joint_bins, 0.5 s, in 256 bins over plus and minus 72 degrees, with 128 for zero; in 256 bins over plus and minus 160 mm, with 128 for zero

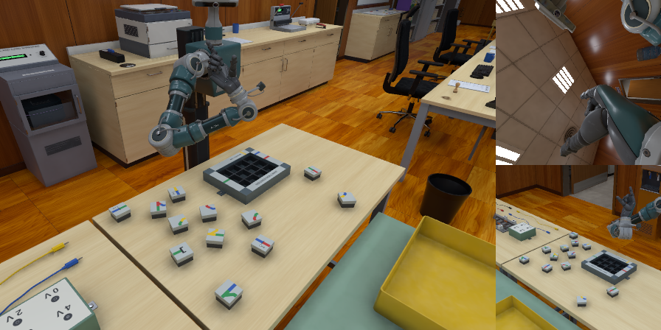R joints 29 49 -28 122 56 99 -59, 338 -281 1288, 18 -42 89, -98 5 22, 72, tips 15 -12 123, 15 106 124, 6 44 74, -10 40 67, -21 39 59. Torso joints 660. Base. Camera 1041 -1070 1515, -50 69 -53, 79 61 4

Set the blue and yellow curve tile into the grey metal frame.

139 122 121 100 117 67 138 191 128 128 128 128 128 128 128 128 128 128 128 128 128 128 128 129 128 128 128
